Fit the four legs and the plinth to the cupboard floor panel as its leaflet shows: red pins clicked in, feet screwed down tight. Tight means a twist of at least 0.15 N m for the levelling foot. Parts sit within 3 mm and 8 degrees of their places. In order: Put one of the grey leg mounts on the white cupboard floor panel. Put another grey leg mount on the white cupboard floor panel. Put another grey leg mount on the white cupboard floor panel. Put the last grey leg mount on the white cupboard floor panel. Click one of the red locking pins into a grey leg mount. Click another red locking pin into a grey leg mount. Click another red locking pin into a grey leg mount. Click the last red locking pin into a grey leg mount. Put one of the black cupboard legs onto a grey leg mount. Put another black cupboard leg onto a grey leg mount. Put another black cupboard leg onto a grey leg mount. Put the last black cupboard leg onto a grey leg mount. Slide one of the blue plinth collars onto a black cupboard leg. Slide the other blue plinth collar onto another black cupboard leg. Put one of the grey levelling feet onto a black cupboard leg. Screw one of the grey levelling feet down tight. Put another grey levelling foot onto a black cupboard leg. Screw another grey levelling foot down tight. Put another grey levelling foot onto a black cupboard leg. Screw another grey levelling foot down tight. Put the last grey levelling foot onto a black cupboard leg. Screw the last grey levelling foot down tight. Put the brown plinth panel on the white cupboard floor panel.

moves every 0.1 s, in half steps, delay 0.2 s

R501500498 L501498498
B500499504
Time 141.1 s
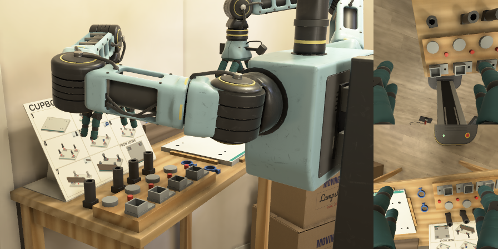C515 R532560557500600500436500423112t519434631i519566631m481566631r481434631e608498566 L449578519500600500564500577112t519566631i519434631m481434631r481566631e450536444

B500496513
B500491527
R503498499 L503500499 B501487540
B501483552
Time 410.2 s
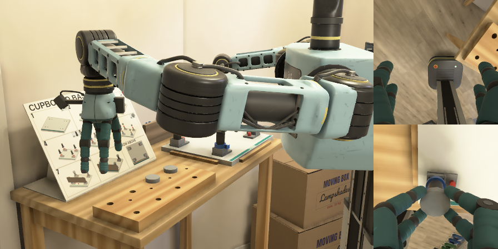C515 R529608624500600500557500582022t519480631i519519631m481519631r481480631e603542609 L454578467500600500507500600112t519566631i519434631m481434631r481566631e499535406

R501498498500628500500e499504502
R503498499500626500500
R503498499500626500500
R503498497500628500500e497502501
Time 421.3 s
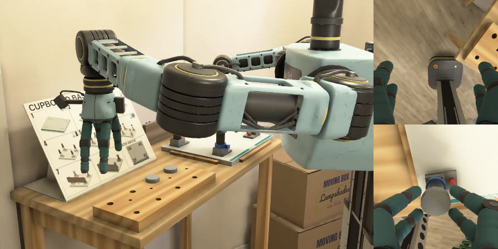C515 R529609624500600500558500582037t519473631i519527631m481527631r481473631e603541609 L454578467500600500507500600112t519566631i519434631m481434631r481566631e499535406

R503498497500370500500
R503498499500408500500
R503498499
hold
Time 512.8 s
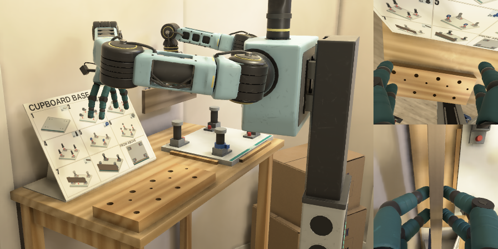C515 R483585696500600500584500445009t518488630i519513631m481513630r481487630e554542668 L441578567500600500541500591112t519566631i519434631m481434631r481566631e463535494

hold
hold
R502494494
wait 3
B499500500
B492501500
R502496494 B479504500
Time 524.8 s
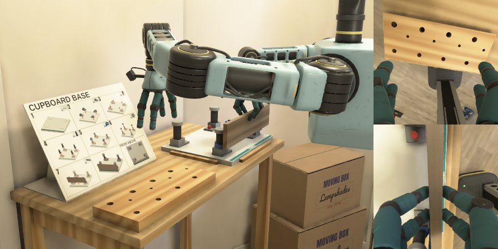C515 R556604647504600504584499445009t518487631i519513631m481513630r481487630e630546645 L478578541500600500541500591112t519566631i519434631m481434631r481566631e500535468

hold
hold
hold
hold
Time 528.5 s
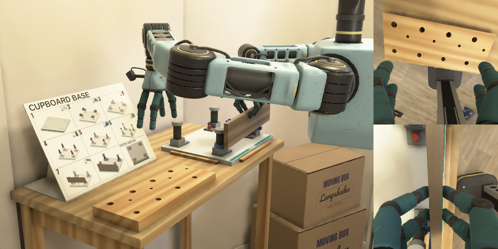C515 R556601646505600506584499445009t518487631i519513631m481513630r481487630e630546645 L478578541500600500541500591112t519566631i519434631m481434631r481566631e500535468

R501508496
R501510496
R501510498
R501508498
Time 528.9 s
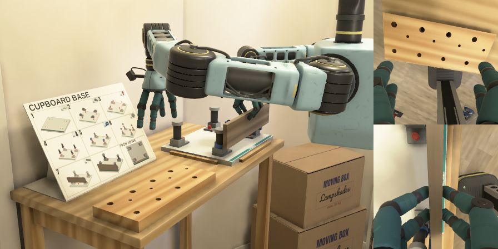C515 R556603646505600506584499445009t518487631i519513631m481513630r481487630e630546645 L478578541500600500541500591112t519566631i519434631m481434631r481566631e500535468

R501506498
R501496498500500500500
R501496498501500498500
hold
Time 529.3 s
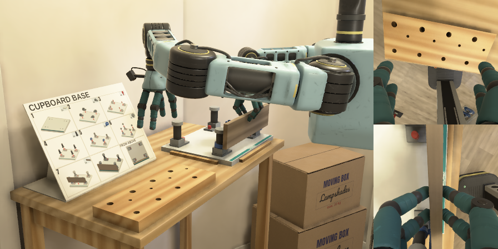C515 R556604646504600506584499445009t518487631i519513631m481513630r481488629e630547645 L478578541500600500541500591112t519566631i519434631m481434631r481566631e500535469

hold
hold
hold
hold
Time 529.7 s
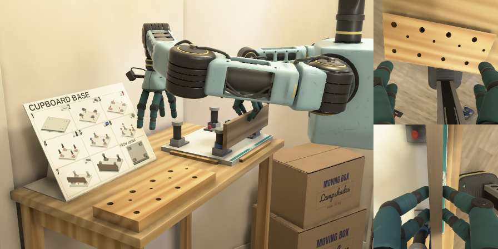C515 R556604646505600505584499445009t518487631i519513631m481513630r481488630e630547645 L478578541500600500541500591112t519566631i519434631m481434631r481566631e500535469

R501490498
R501480496
R501474496
R500470496503502499500
R501458496
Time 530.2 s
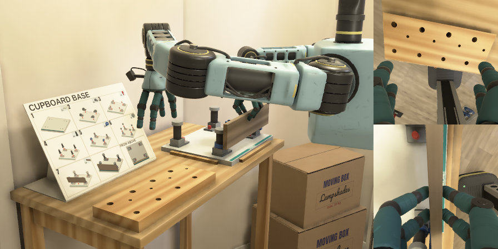C515 R556603647505600505584499445009t518487631i519513631m481513630r481488630e630546645 L478578541500600500541500591112t519566631i519434631m481434631r481566631e500535469

R501444496503500499500
R501434496503500499500
R502432494
R502432494
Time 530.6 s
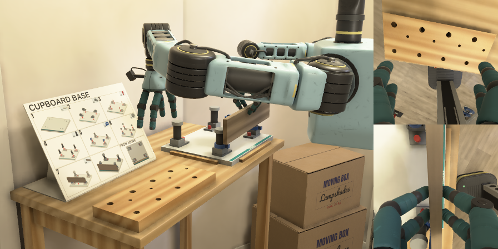C515 R556596646505600506583499445009t518487631i519513631m481513630r481487630e630546645 L478578541500600500541500591112t519566631i519434631m481434631r481566631e500535468

R503438497501500498500
R503456497
R501476496
hold
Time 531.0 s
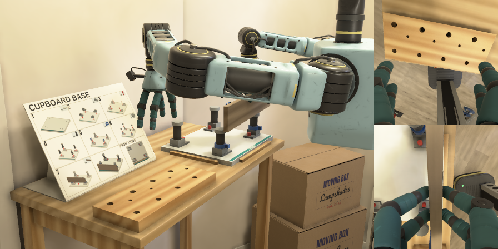C515 R556585646506600507583499445009t518487631i519513631m481513630r481488630e628544646 L478578541500600500541500591112t519566631i519434631m481434631r481566631e500535468

hold
hold
hold
R503520497
R506542496
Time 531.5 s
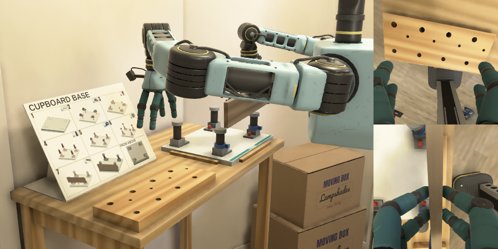C515 R556583646506600507583499444009t518487631i519513631m481513630r481488630e627544646 L478578541500600500541500591112t519566631i519434631m481434631r481566631e500535468

R506560496
R506560496
R507562494499500502500
R507558494t501522489i500465477r500532479
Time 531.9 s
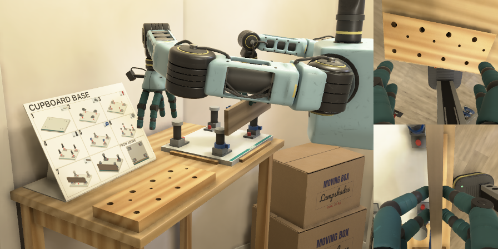C515 R557591646507600507583498444009t518487631i519513631m481513630r481487630e629545646 L478578541500600500541500591112t519566631i519434631m481434631r481566631e500535468

R507538494
hold
R503500497
hold
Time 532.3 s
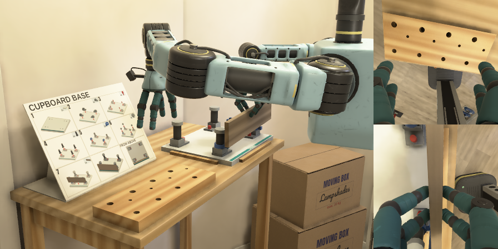C515 R557600646506600507583499444009t519487631i519513631m481513630r481487630e631546645 L478578541500600500541500591112t519566631i519434631m481434631r481566631e500535468

hold
R499498497
R497502501
R495504502
R497504503
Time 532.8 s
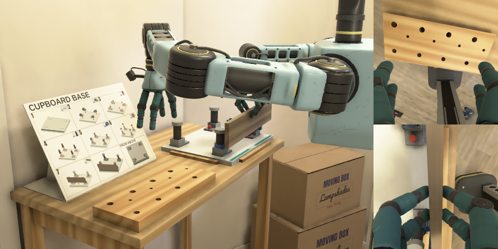C515 R557601646506600507583499444009t519487631i519513631m481513630r481487630e631546645 L478578541500600500541500591112t519566631i519434631m481434631r481566631e500535468

R498504499
R501506498
R501508496
R501510498
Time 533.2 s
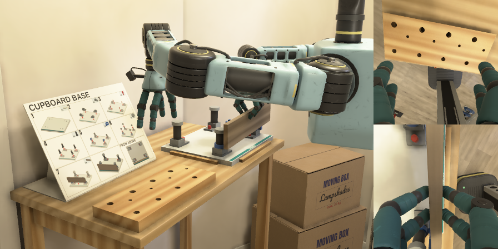C515 R557602647506600506583499444009t519487631i519513631m481513630r481487630e630546645 L478578541500600500541500591112t519566631i519434631m481434631r481566631e500535468

R501510498
R501508498
R501506498
R501496498
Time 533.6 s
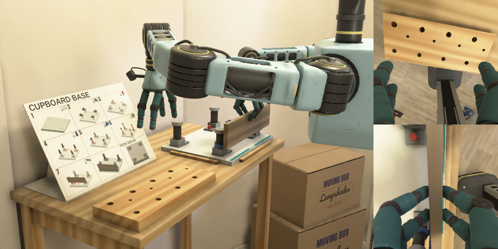C515 R557604647505600506583499445009t519487631i519513631m481513630r481488629e630547645 L478578541500600500541500591112t519566631i519434631m481434631r481566631e500535468

hold
R499496497
hold
hold
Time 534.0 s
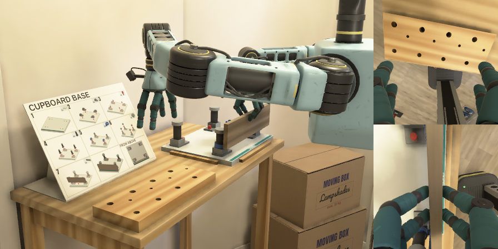C515 R556604647505600506583499445009t519487631i519513631m481513630r481487629e630547645 L478578541500600500541500591112t519566631i519434631m481434631r481566631e500535469

hold
R501490496
R501482496
R501474498
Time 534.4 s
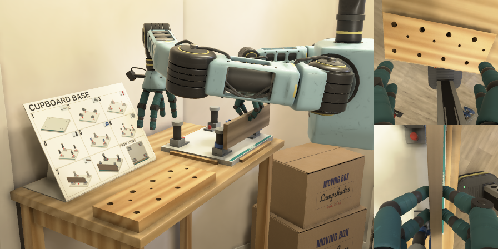C515 R556604646505600506583499445009t519487631i519513631m481513630r481487629e630547645 L478578541500600500541500591112t519566631i519434631m481434631r481566631e500535468

R501470496
R501458496
R502444494
R501436496
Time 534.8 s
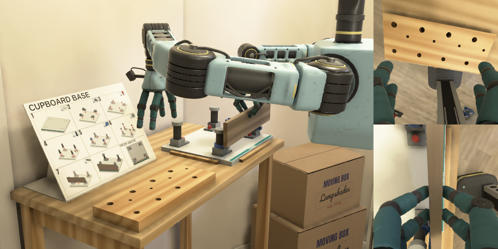C515 R556600647506600506583499444009t519487631i519513631m481513630r481487630e630546645 L478578541500600500541500591112t519566631i519434631m481434631r481566631e500535468

R501432496
R500432496
R500436496
R500456496
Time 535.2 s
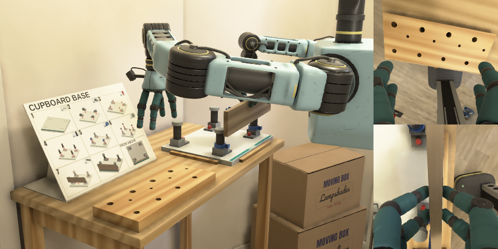C515 R556589646506600507583499444009t519487631i519513631m481513630r481487630e630545645 L478578541500600500541500591112t519566631i519434631m481434631r481566631e500535468

hold
hold
hold
hold
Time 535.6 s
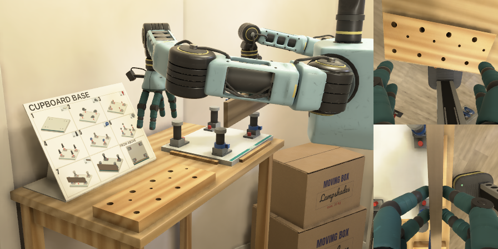C515 R556583646506600507583499444009t519487631i519513631m481513630r481487630e628544646 L478578541500600500541500591112t519566631i519434631m481434631r481566631e500535468

hold
R504518495t500523488i500465476m500467479r500532480
R506540496
R507558494
R507562494
R507562494
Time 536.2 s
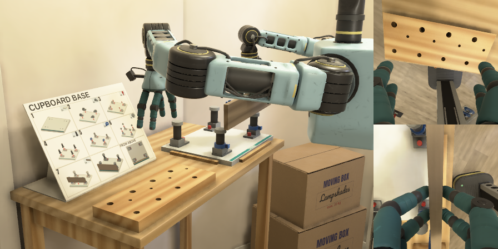C515 R556586646506600507583499444009t519487631i519513631m481513630r481487630e629545646 L478578541500600500541500591112t519566631i519434631m481434631r481566631e500535468

R507558494
R506538496
hold
hold
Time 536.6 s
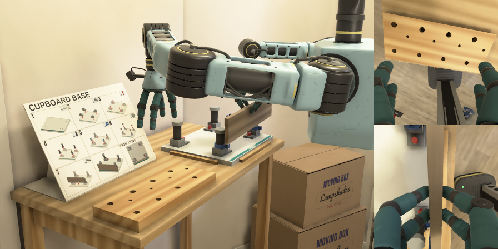C515 R557598646506600506583499444009t519487631i519513631m481513630r481487630e631546645 L478578541500600500541500591112t519566631i519434631m481434631r481566631e500535468

hold
R512494502
R523494513
R541492537
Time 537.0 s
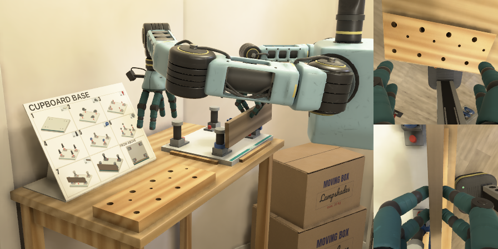C515 R558600646506600507583499444009t519487631i519513631m481513630r481487630e631546645 L478578541500600500541500591112t519566631i519434631m481434631r481566631e500535468

R555492562
R563494580
R561494581
R546494563
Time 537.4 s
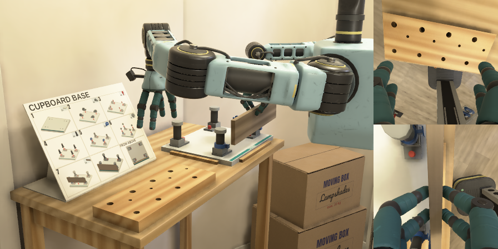C515 R565600654506600506583499445009t519487631i519513631m481513630r481487630e637544643 L478578541500600500541500591112t519566631i519434631m481434631r481566631e500535468

R531494542
R516496519
hold
R503496499
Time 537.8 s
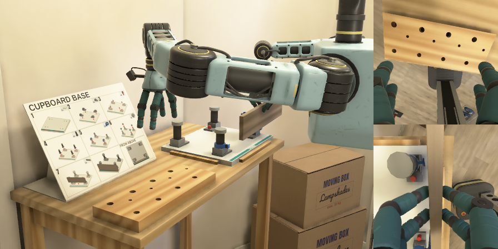C515 R573600665505600506583499445009t519487631i519513631m481513630r481487630e643541641 L478578541500600500541500591112t519566631i519434631m481434631r481566631e500535468

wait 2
R497496490499498502500
R489494479497496503500
R474496456493494506500
R460498433491492507500
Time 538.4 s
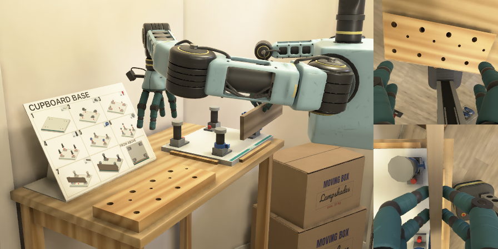C515 R573600665506600506583499445009t519487631i519513631m481513630r481487630e644541641 L478578541500600500541500591112t519566631i519434631m481434631r481566631e500535468

R450502418489490506500
R448504420492490505500i501465476m501468480
R457506438494492504500
R471504463
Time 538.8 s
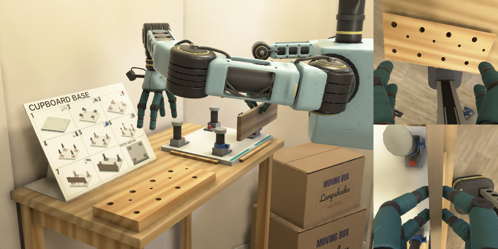C515 R567600656502600502586499449009t519487631i519513631m481513630r481487630e641542642 L478578541500600500541500591112t519566631i519434631m481434631r481566631e500535468

R488502482497498501500
hold
R501496496
hold
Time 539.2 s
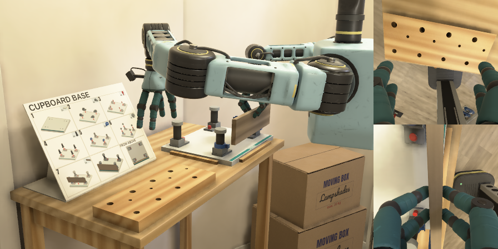C515 R560602648500600499588499452009t519487631i519513631m481513630r481487630e637544644 L478578541500600500541500591112t519566631i519434631m481434631r481566631e500535468

hold
R501496498499500502500
hold
R501500496
R500504496
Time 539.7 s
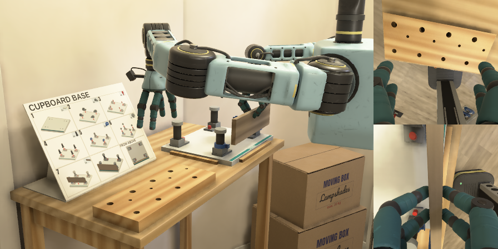C515 R560602648500600498588499452009t519487631i519513631m481513630r481487630e637544644 L478578541500600500541500591112t519566631i519434631m481434631r481566631e500535468

R500508496
R501508498
R503506497
R503502497499500502500
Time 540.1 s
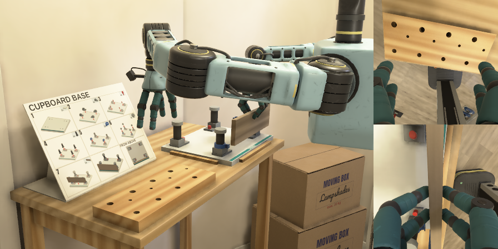C515 R560603648500600498588499452009t519487631i519513631m481513630r481487630e637544644 L478578541500600500541500591112t519566631i519434631m481434631r481566631e500535468

hold
hold
R501496498
R496498499500504500500
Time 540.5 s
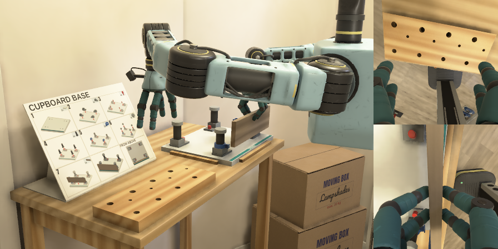C515 R560604648499600498588500452009t519487631i519513631m481513630r481487630e637544643 L478578541500600500541500591112t519566631i519434631m481434631r481566631e500535468

R491498501501508498500
R489498502501510498500
R490498503500510500500
R493498502500508500500
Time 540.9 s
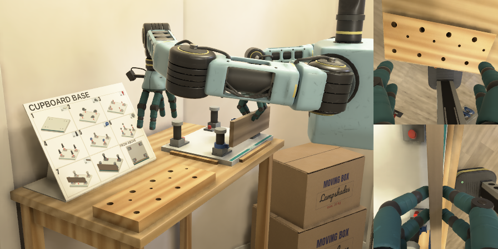C515 R559605648500600498586499449009t519487631i519513631m481513630r481487630e636545644 L478578541500600500541500591112t519566631i519434631m481434631r481566631e500535468

R496498500500506500500
hold
hold
hold
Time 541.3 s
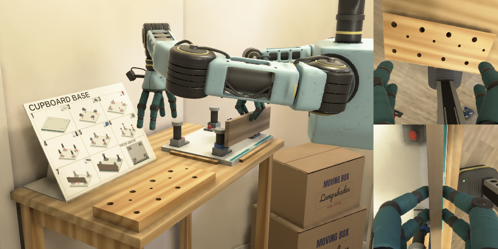C515 R558605649500600497584499445009t519487631i519513631m481513630r481487630e634546644 L478578541500600500541500591112t519566631i519434631m481434631r481566631e500535468

R501496496
R501498496501502503500
hold
R501500496
R501500496502500501500
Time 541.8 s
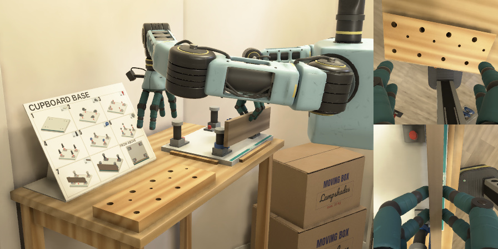C515 R558605649499600498583499445009t519487631i519513631m481513630r481487630e634546644 L478578541500600500541500591112t519566631i519434631m481434631r481566631e500535468

R501502496
R501504496t499523488i501465475m501468480r501532480
R501506496
R501506496503500499500
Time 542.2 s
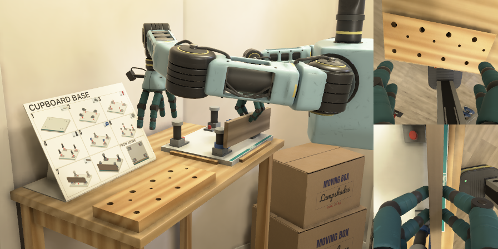C515 R558606649499600498583500444009t519487631i519513631m481513630r481487630e635545644 L478578541500600500541500591112t519566631i519434631m481434631r481566631e500535468

hold
hold
hold
R501496496
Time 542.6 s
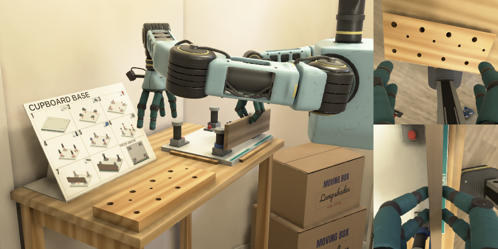C515 R558608649499600499583500444009t518487631i519512631m481513630r481487630e635546644 L478578541500600500541500591112t519566631i519434631m481434631r481566631e500535468

hold
hold
R500500496
R498504493503500499500
R497508490503500497500
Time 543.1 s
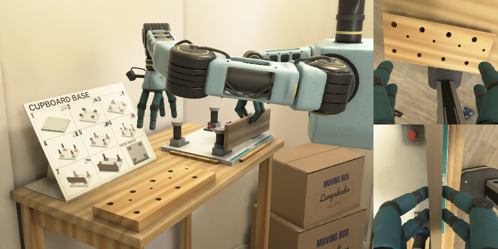C515 R558608649499600499583500444009t518487631i519512630m481513630r481487630e634546644 L478578541500600500541500591112t519566631i519434631m481434631r481566631e500535468

R498508489505500498500
R498508489505500498500
R499508491
R500508494
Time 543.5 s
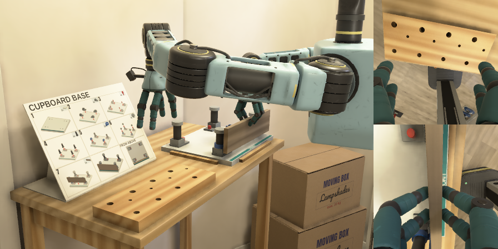C515 R557610648501600501583500444009t518487631i519512630m481513630r481487630e633547645 L478578541500600500541500591112t519566631i519434631m481434631r481566631e500535468

R501510496
R501510498
R501510498
R501510498
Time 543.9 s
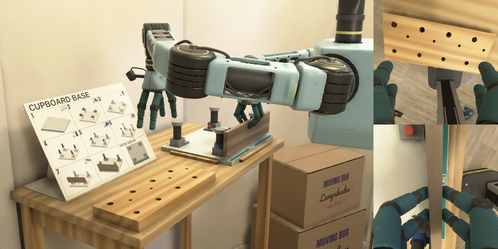C515 R557612647501600502583500444009t518487631i519512630m481513630r481487630e633547645 L478578541500600500541500591112t519566631i519434631m481434631r481566631e500535468

R501510496
R503508497
hold
hold
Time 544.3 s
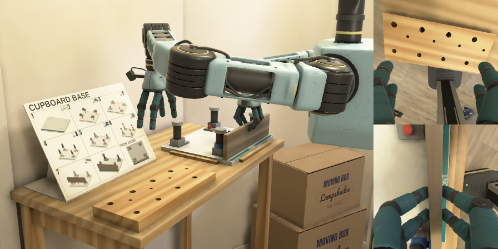C515 R557614647501600502583500444009t518487631i519512630m481513630r481487630e632548645 L478578541500600500541500591112t519566631i519434631m481434631r481566631e500535468

hold
R501500498t501521489i501468479m501471483r501530483
Rt500510496i500484493m500486494r500514494
Rt500499500i500501500m500501500r500499500
Rt500498500i500503500m500503500r500498500
R503498499t500496500i500504500m500504500r500496500
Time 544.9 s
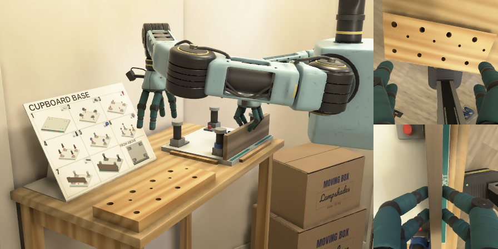C515 R557614647501600502583501444010t518486631i519513631m481513630r481487630e632548645 L478578541500600500541500591112t519566631i519434631m481434631r481566631e500535469

R501492498t500487500i500514500m500514500r500487500
R501472496t500473499i500526500m500526501r500472500
R501448496t500475500i500525500m500525501r500475501
R501420496
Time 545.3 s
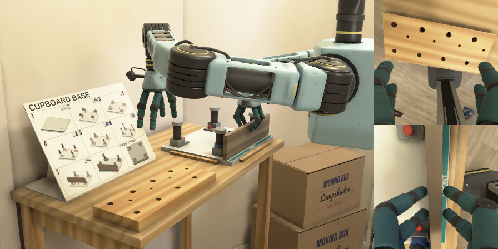C515 R557614647501600502583500444027t518478631i519521631m481521630r481479630e632548645 L478578541500600500541500591112t519566631i519434631m481434631r481566631e500535469

R501398498t500494500
R501384498498500499500
R503380499497500501500
R501392498496500500500
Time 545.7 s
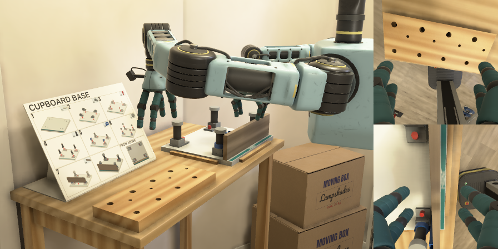C515 R557600647501600503583501444069t518457631i519542631m481542631r481458631e633546645 L478578541500600500541500591112t519566631i519434631m481434631r481566631e500535469

R501416496
R501466496
R501508498
R501522498499500502500
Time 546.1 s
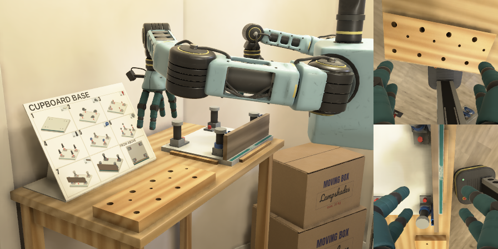C515 R557582647500600501583500444070t518457631i519543631m481543631r481457631e632544645 L478578541500600500541500591112t519566631i519434631m481434631r481566631e500535469

R501514498499500502500
hold
hold
hold
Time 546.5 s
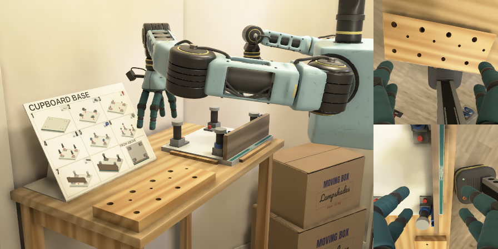C515 R557585647500600500583500444070t518457631i519543631m481543631r481457631e632544645 L478578541500600500541500591112t519566631i519434631m481434631r481566631e500535469

hold
hold
hold
hold
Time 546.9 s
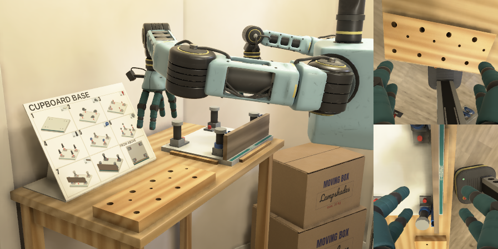C515 R557585647500600500583500444070t518457631i519543631m481543631r481457631e632544645 L478578541500600500541500591112t519566631i519434631m481434631r481566631e500535469

hold
hold
hold
